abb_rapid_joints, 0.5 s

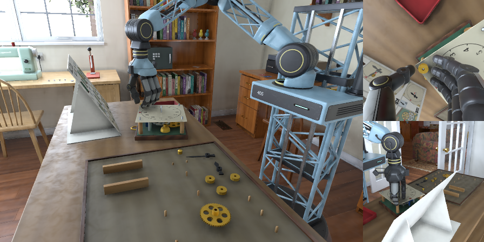R joints 69 53 68 106 -56 63 -99, 634 -253 103, 0 0 -100, -50 87 0, 37, tips 0 -31 176, 30 29 178, 0 29 178, -30 29 178. Torso joints 474. Base. Camera 912 663 396, -42 -83 -38, -89 45 2
MoveAbsJ [69.2,53.3,67.6,105.9,-56.2,63.4,-99.3], vmax, fine, tool0;
g_MoveTo 37.3;
Set_thumb [0.0,-31.4,175.6];
Set_index [30.3,28.8,178.2];
Set_middle [0.0,29.1,178.3];
Set_ring [-30.3,28.8,178.3];
Set_torso [474.4];
Set_base [0.0,0.0,0.0];

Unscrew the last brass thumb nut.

MoveAbsJ [64.5,46.0,57.9,105.9,-47.2,56.7,-51.3], vmax, fine, tool0;
g_MoveTo 37.2;
Set_thumb [0.0,-31.1,175.7];
Set_index [30.3,28.7,178.4];
Set_middle [0.0,29.2,178.6];
Set_ring [-30.3,29.2,178.4];
